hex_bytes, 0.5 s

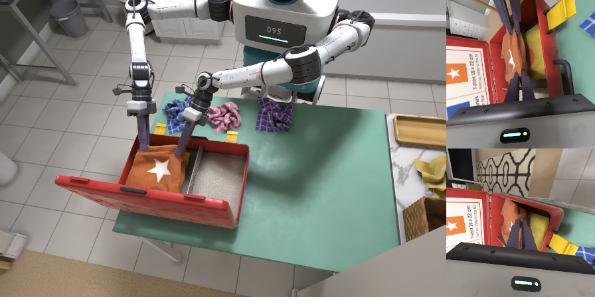R -361 832 510, -8 71 -70, 13 71 69, 8. L -232 833 486, -47 66 -58, 13 71 69, 7. Base. Camera 932, -8 86 50, 100 9 0

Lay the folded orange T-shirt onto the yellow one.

80989D7D681C7E6818F1A8088987D78187FF80FF3B800800800
